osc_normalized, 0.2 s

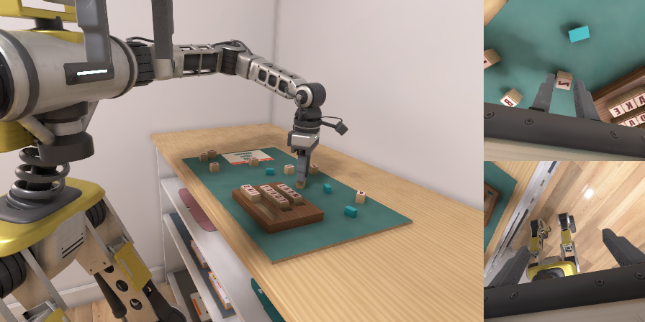R 301 -163 361, 0 0 -100, 0 -100 0, 110. L 456 340 45, 0 0 -100, -17 -99 0, 30. Base. Camera 499 -483 365, -24 91 -33, 97 26 2

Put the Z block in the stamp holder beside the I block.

[0.000, 0.000, 0.000, 0.000, 0.000, 0.000, -1.00, -0.002, 0.001, -0.054, 0.000, 0.000, 0.000, 0.46, 0.000, 0.000, 0.000]
